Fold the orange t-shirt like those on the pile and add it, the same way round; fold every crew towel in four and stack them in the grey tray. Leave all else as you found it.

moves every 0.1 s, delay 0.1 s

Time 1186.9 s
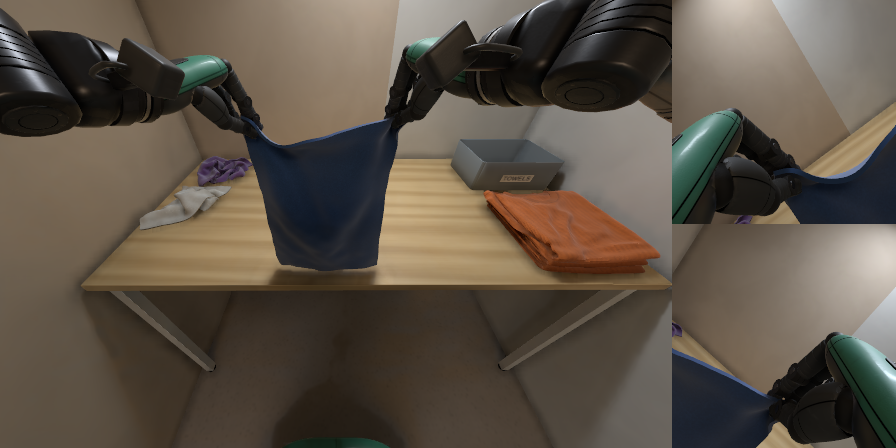C541 R523527338480582554472443577000t516543623i523552626m505547625r487547622l472549609e615536270 L468531338528581551478557421000t517458625i523447627m506450626r487453622l472451610e379535254 E500534

R500505494 L500506494499500499500
R501503497 L499504497
Re502497497 L500502499
hold
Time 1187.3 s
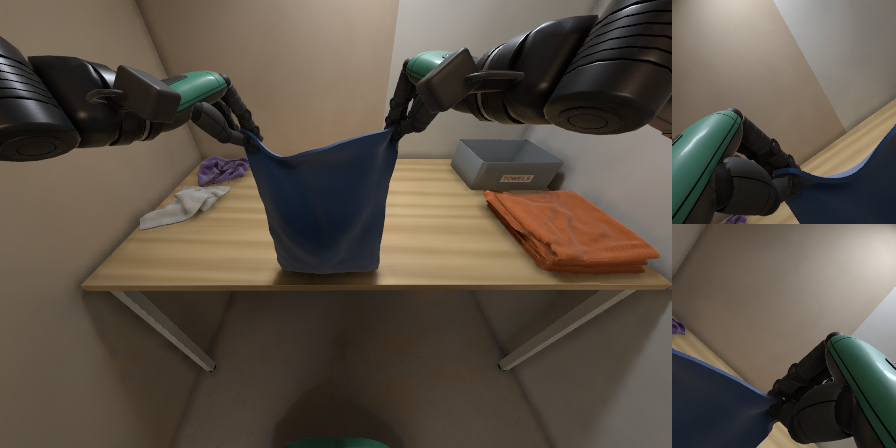C541 R523529335480582554472443577000t516543623i523552626m505547625r487547622l472549609e616537268 L468534335530581550480557420000t517458625i523447627m506450626r487453622l472451610e377536251 E500534

hold
L500500499
hold
hold
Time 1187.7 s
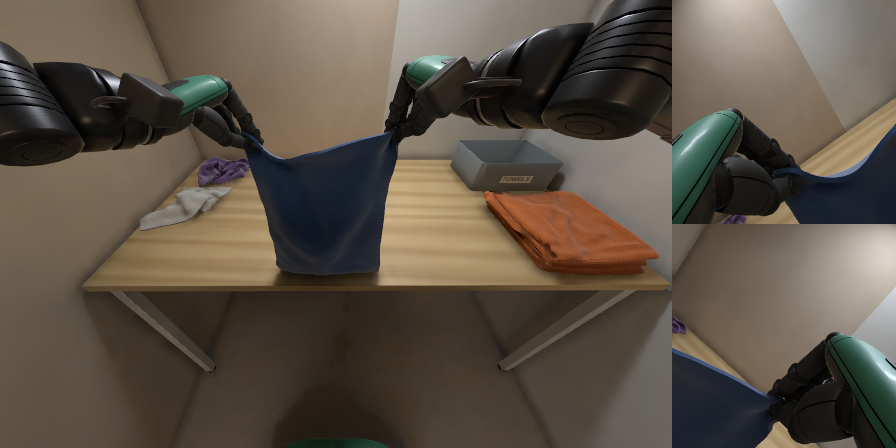C541 R523530335480582554472443577000t516543623i523552626m505547625r487547622l472549609e617536268 L468535335530581550480557420000t517458625i523447627m506450626r487453622l472451610e377536251 E500534

hold
hold
hold
hold
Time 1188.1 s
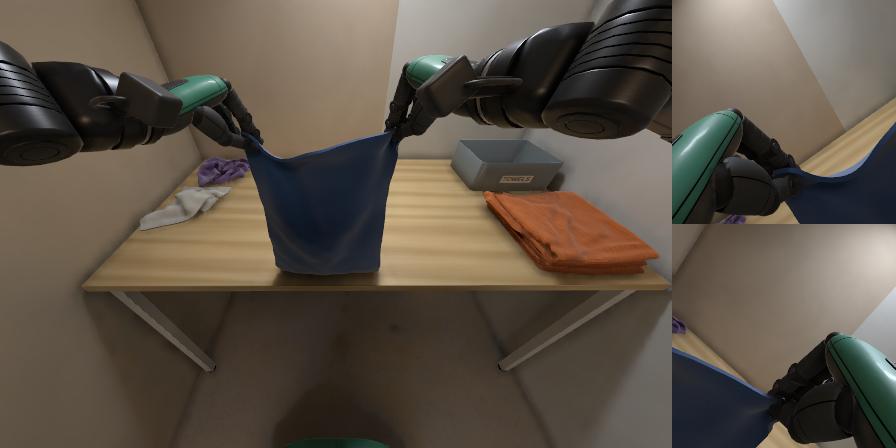C541 R523530335480582554472443577000t516543623i523552626m505547625r487547622l472549609e617536268 L468535335530581550480557420000t517458625i523447627m506450626r487453622l472451610e377536251 E500534

hold
hold
hold
hold
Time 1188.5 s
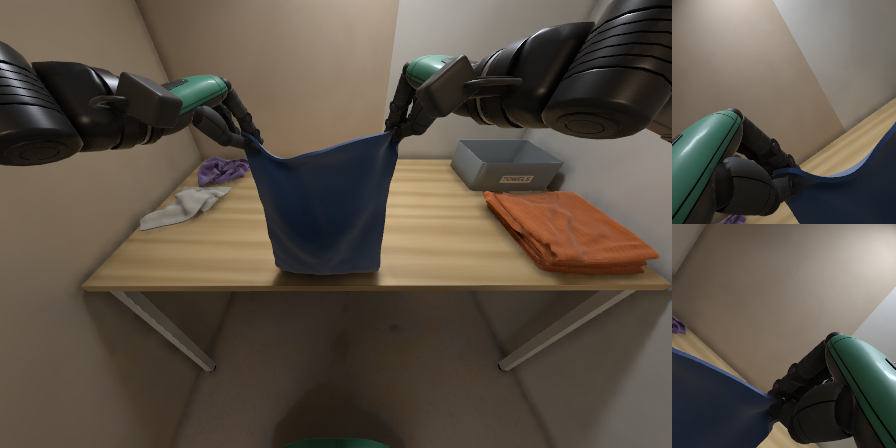C541 R523530335480582554472443577000t516543623i523552626m505547625r487547622l472549609e617536268 L468535335530581550480557420000t517458625i523447627m506450626r487453622l472451610e377536251 E500534

hold
hold
R500501500 L500501501
R500503501 L500503501
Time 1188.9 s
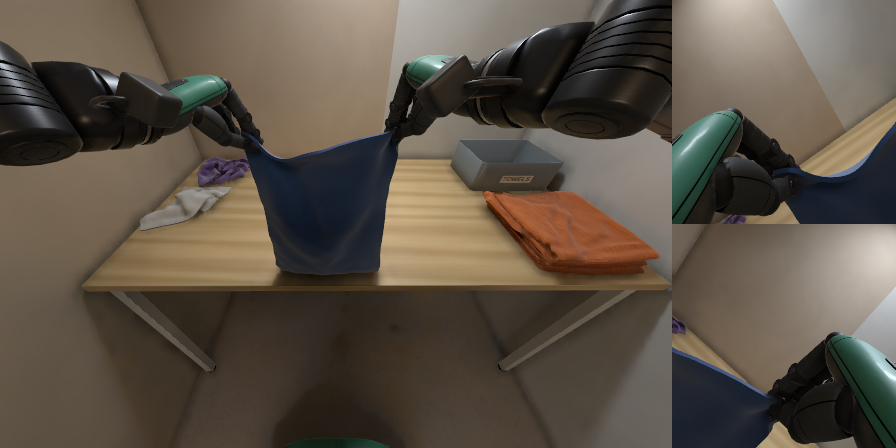C541 R523530335480582554472443577000t516543623i523552626m505547625r487547622l472549609e617536268 L468535335530581550480557420000t517458625i523447627m506450626r487453622l472451610e377536251 E500534

R500506502 L500505503
R500508504 L500508504
R500510508 L500510507
R500511511 L500511510
